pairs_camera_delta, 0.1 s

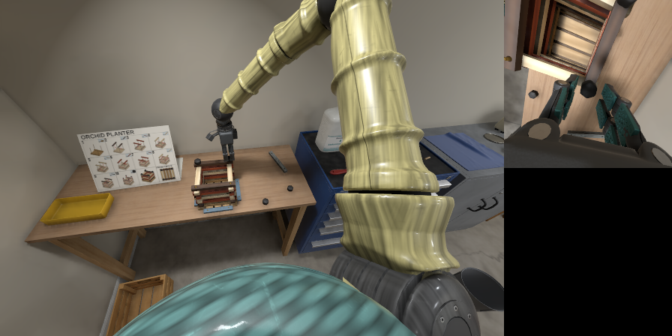R -114 -67 874, 0 69 72, -21 -71 67, 43. Base. Head -27 46. Camera 780, 0 -69 -72

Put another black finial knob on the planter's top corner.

position x=+24 y=-17 z=-25 rotation rx=+0.0 ry=-7.1 rz=-7.4 | base forward=+0 left=+0 turn_left=+0.0
